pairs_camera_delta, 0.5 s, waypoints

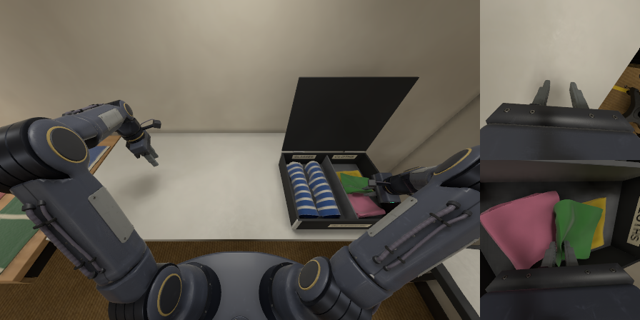R 565 141 714, 0 35 94, 0 -94 35, 16. L -357 -2 670, 14 65 75, 35 68 -65, 39. Base. Head 0 49. Camera 686, 0 -66 -75

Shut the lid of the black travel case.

R: position x=+0 y=+11 z=-12 rotation rx=-5.2 ry=-0.4 rz=-0.3 grip=+16 | L: position x=+0 y=+0 z=+0 rotation rx=+0.0 ry=+0.1 rz=-0.1 | base forward=+0 left=+0 turn_left=+0.0 | head pan=-0.2 tilt=+0.0
